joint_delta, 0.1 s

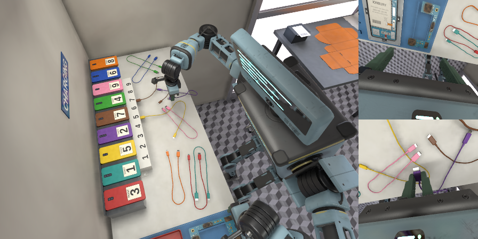R joints 117 80 -88 122 91 -91 43, 398 -392 945, 1 0 -100, -2 -100 0, 15. L joints 137 66 -82 126 113 -107 63, 367 299 1092, 1 1 -100, -2 -100 -1, 110. Torso joints 408. Base. Camera 566 299 1857, -15 -51 -85, -96 29 0

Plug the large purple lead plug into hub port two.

R490451512555503499604485
